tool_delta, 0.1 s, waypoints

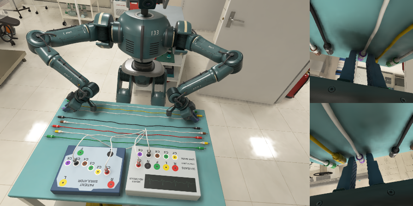R -405 692 615, -73 68 4, -4 2 -100, 19. L 277 692 590, 68 74 -3, 4 0 100, 19. Base. Camera 708, 6 71 70, 100 -9 0

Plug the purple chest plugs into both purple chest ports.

R502500502500501500481 L502500501500501500481 B499500500
